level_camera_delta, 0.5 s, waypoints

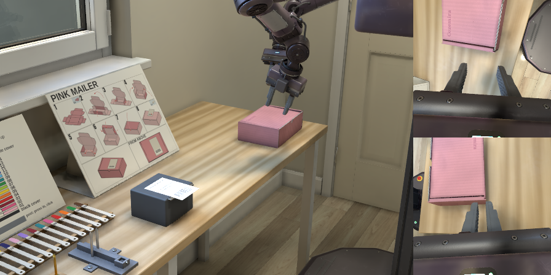R 240 570 2038, -27 81 -52, -89 0 46, 12. L 225 561 1730, -21 94 28, 84 32 -44, 50. Base. Camera 713, 0 36 93, 100 -1 0

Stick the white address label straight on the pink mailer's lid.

R539492458542500478500 L437501372510498524493 B500500500
